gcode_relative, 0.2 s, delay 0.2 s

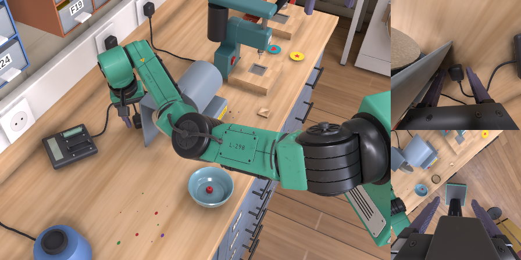R 390 35 413, 0 0 -100, 0 -100 0, 80. L 544 429 35, 9 -18 -98, 13 98 -17, 51. Camera -245 511 866, 64 -19 -75, -29 -96 0

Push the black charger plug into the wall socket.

T2 G91 G1 X0.4 Y-0.3 Z-0.6 A0.0 B0.0 C0.0 S11.2
